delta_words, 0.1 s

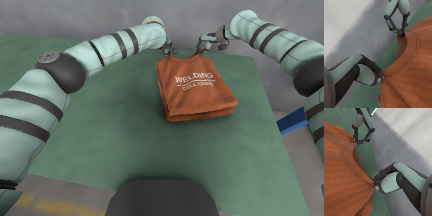R 189 372 558, -11 99 12, -67 -17 72, 0, tips 13 37 102, 18 46 105, 3 43 103. L 23 373 532, 5 99 14, -32 14 -94, 0, tips 14 -37 102, 18 -46 105, 3 -45 104. Base. Head 0 45. Camera 470, 0 85 53, 100 0 0

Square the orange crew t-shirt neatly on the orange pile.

R right 1 away 4 cw 1t501509496i499490496m500499500 L left 1 away 5 ccw 1t501490496i499510496m500502499 B500500500 E500500
